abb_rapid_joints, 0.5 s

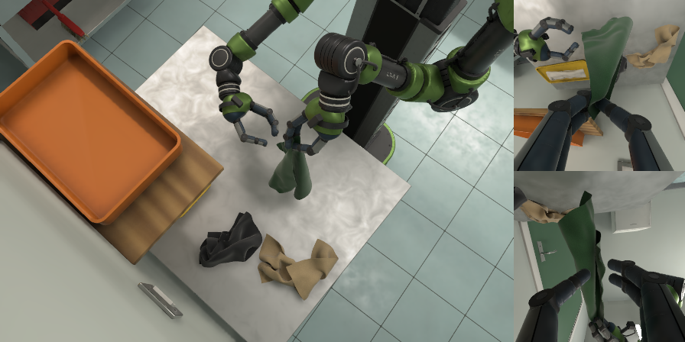R joints 14 -16 82 96 -62 151, 386 -59 1009, 3 99 -14, -100 3 0, 24, tips 0 -21 145, 12 20 147, -12 20 147. L joints -41 -6 136 -47 -111 -80, 420 45 1200, 46 -24 -86, 32 94 -9, 0, tips 0 3 145, 12 -4 146, -12 -5 148. Torso joints 842. Base. Camera 729 210 2141, -21 -19 -96, -66 75 0
T_ROB_R: MoveAbsJ [13.9,-15.6,82.0,95.6,-61.5,151.3], vmax, fine, tool0;
T_ROB_R: g_MoveTo 24.4;
T_ROB_R: Set_thumb [0.0,-21.3,145.3];
T_ROB_R: Set_index [11.5,20.1,147.0];
T_ROB_R: Set_middle [-11.5,20.4,146.9];
T_ROB_L: MoveAbsJ [-41.5,-6.0,135.9,-47.2,-110.6,-80.2], vmax, fine, tool0;
T_ROB_L: g_MoveTo 0.0;
T_ROB_L: Set_thumb [0.0,2.7,145.4];
T_ROB_L: Set_index [11.5,-3.8,146.4];
T_ROB_L: Set_middle [-11.5,-4.7,147.7];
Set_torso [842.3];
Set_base [0.0,0.0,0.0];

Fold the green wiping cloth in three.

T_ROB_R: MoveAbsJ [11.2,-15.7,81.5,97.2,-59.2,150.3], vmax, fine, tool0;
T_ROB_R: g_MoveTo 24.7;
T_ROB_R: Set_thumb [0.0,-21.2,146.1];
T_ROB_R: Set_index [11.5,20.0,147.0];
T_ROB_R: Set_middle [-11.5,21.2,146.5];
T_ROB_L: MoveAbsJ [-41.5,-6.0,135.9,-47.2,-110.6,-80.3], vmax, fine, tool0;
T_ROB_L: g_MoveTo 0.1;
T_ROB_L: Set_thumb [0.0,-23.2,128.9];
T_ROB_L: Set_index [11.5,15.6,135.4];
T_ROB_L: Set_middle [-11.5,17.8,135.0];
Set_base [0.1,0.0,0.0];
